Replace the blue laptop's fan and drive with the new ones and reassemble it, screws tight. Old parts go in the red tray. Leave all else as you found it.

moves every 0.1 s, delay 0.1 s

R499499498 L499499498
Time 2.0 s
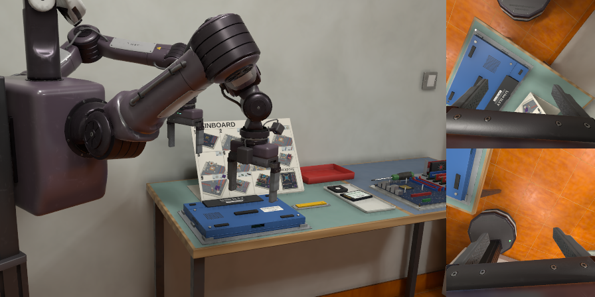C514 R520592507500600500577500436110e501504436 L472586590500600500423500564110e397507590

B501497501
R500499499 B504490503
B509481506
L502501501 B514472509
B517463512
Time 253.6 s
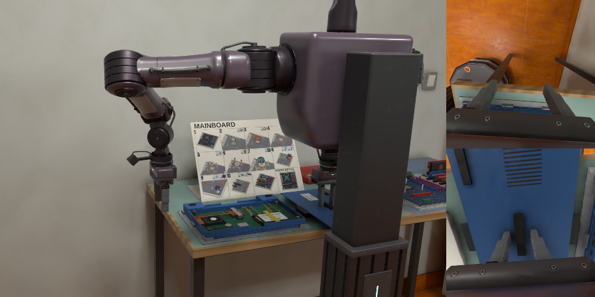C514 R591637611500600500407500462034e649526633 L456627572500600500462500593080e446521507

hold
hold
hold
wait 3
R501491499
R499481498500502500500
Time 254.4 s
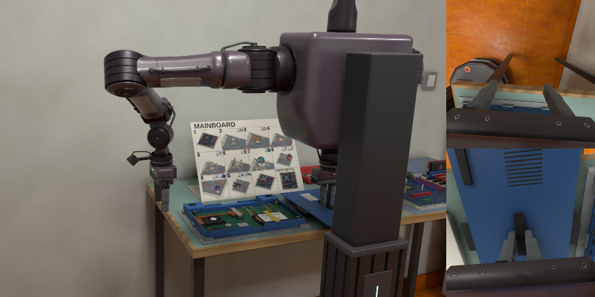C514 R591637611500600500407500462015e649526633 L456627572500600500462500593080e446521507

R488475495500509500500
R475475490500517500500
R463484486500524500500e459500512
R454495483500529500500
R451499482501531500500
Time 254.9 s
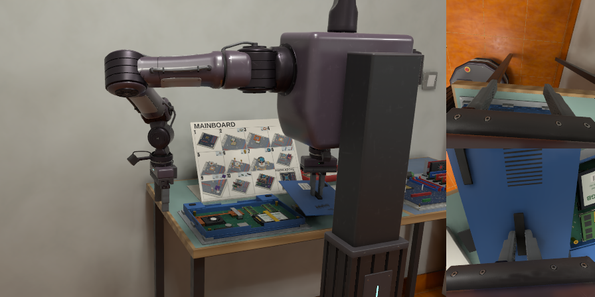C514 R578626606500600500400500491015e640524636 L456626572500600500462500593080e446521508

R452499482500531500500 L501499499
R453499482500531501500e446507497
R453499481500531501500e444501493
R453499482500531501500e446499489
R453499482500532501500e450499486
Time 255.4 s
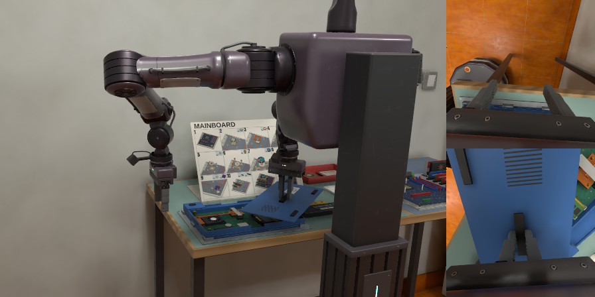C514 R551626595500600500413500549015e609529635 L456626572500600500462500593080e446521507

R453499483500532500500e453504482
R453499483500531500500e454501479
R457500484500529501500e460502478
R463502486501525501500e469507479
R480508491500514501500
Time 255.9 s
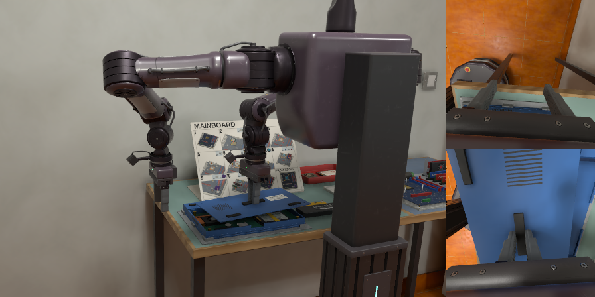C514 R525627585501600500455500589015e583530624 L456626572500600500462500593080e446521507

R495512497500504501500
R502508501
hold
hold
hold
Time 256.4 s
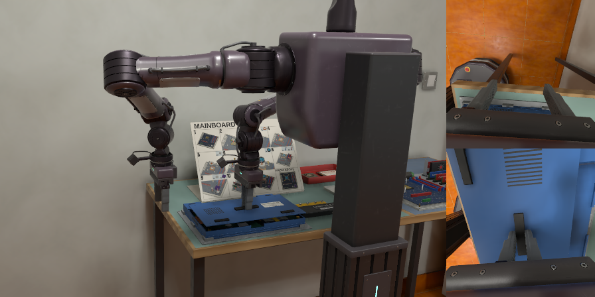C514 R522631584500600500462500593015e579533620 L456626572500600500462500593080e446521508

R501503500
R501506501
R502506501
R502505500
R501504499
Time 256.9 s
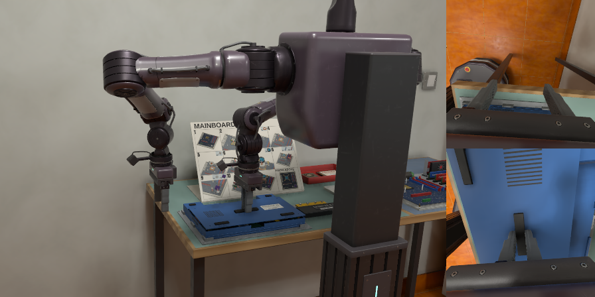C514 R522634584500600500462500593015e579535620 L456627572500600500462500593080e446521508

R501503499
R502502498
R503501497
R503501496
hold
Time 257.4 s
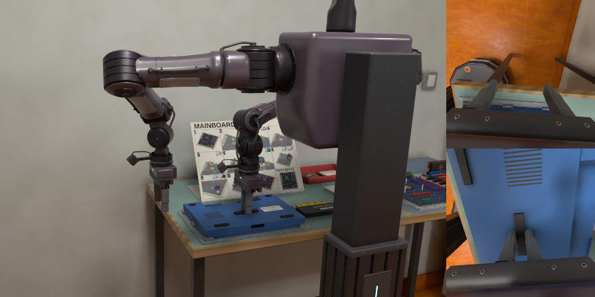C514 R522635584500600500462500593015e579535620 L456627572500600500462500593080e446521508

R503500497
R502499497
R501499497
R500500497
R499500497
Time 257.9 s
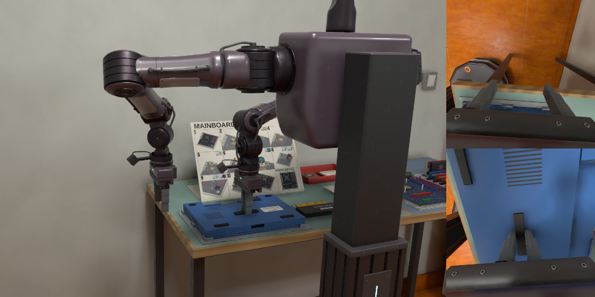C514 R522635584500600500462500593015e579536619 L456627572500600500462500593080e446521507

R499499498
R499499498500500500500
R499500498
R500500499
R501501499
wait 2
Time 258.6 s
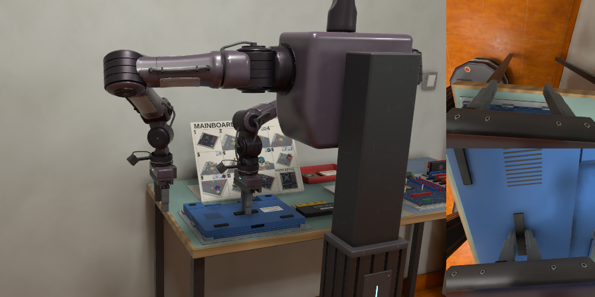C514 R521635583500600500462500593015e578536619 L456627571500600500462500593080e446521508

hold
R501501499500500500519
R501500499
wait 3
R501498499
R502490500
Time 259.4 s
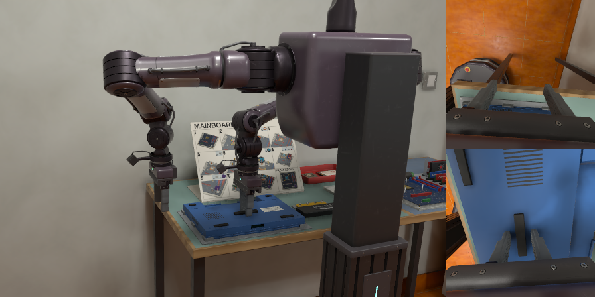C514 R521635583500600500462500593034e578536619 L456627571500600500462500593080e446521508

R504483501500498500480
R511484506500487500500
R518488511500475500500 L503499500500500500460
R525494515500467500500e516481514 L511499503500500500460
R528498517500463500500e516479513 L521499507500499500460
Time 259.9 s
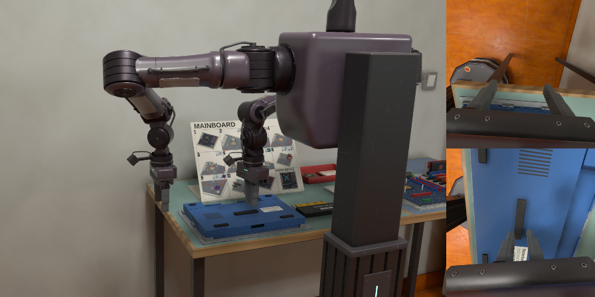C514 R527628587500600500439500580015e582531623 L457627572500600500462500592080e446521508

R529499518500462500500 L533499512500497500500
R529499517500462500500 L542499515500496500460e499502533
R529500518500461500500 L548499517500496500460e501502541
R528500517500461500500 L551499518500496500466e503503545
R528499517500462500500 L551499518500495500500e506505547
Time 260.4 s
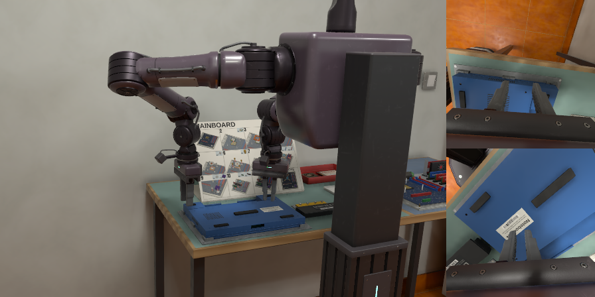C514 R543628599500600500401500510014e595517632 L480627582500600500456500590040e445523527

R528499517500462500500 L551499518500495500500
R528500517500461499500 L551499518500496500500
R528500517500461500500e525491506 L551499518500496500500
R528499517500462500500e534502508 L550500519501495500500
R529499517500462500500e538511507 L551500519501495500500
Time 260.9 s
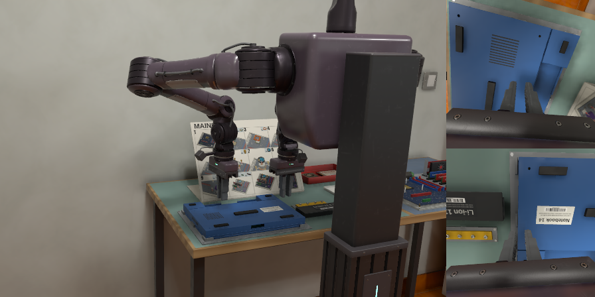C514 R556628608500600500415500447014e605511635 L505627592500600500449500586014e451526549

R529500517500461500500e540511505 L551499518500495500500
R529500517500461500500e539509502 L551499518500495500500e536506543
R528499517500461500500e538508500 L548499517500496500500e538496541
R528500516500461500500e536506498 L543500515500497500500e537497534
R527500516500461500500e535505496 L530502510500497500500e525503520
